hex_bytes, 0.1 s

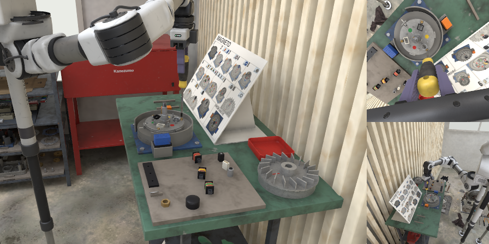R 4 299 1023, 2 100 0, 22 -1 98, 31. Base. Camera 519, 1 43 90, 100 -2 0

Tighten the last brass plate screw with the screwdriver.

8048008077E780A53EC6E800800800
